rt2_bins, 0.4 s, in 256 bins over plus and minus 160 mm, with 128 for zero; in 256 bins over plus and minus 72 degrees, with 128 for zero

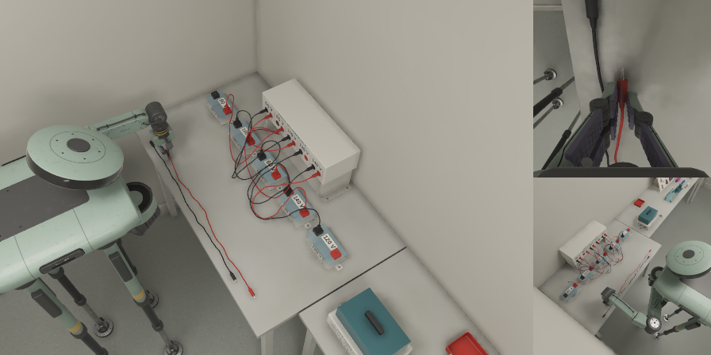R 451 335 33, 0 -1 -100, 100 0 0, 10. Base. Camera 164 -962 1669, 29 49 -82, 86 -52 0

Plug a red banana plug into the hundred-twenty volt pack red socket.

0 136 98 186 128 128 113 255 128 128 128
